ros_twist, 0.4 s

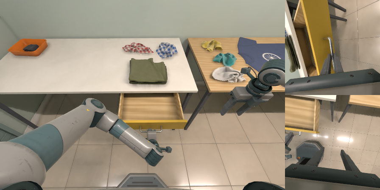R 447 -434 982, 0 0 -100, -1 -100 0, 70. L 456 -51 719, 72 1 -70, -70 -1 -72, 12. Base. Head 0 52. Camera 130 -3 1528, 61 0 -79, 0 -100 0

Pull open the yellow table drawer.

right_twist: {linear: {x: 0.000, y: 0.000, z: 0.000}, angular: {x: 0.00, y: 0.00, z: 0.00}}
right_gripper: {position: 0.070}
left_twist: {linear: {x: -0.026, y: 0.000, z: 0.000}, angular: {x: 0.00, y: 0.00, z: 0.01}}
left_gripper: {position: 0.000}
cmd_vel: {linear: {x: 0.000, y: 0.000}, angular: {z: 0.000}}
head: {pan: 0.00, tilt: 0.00}
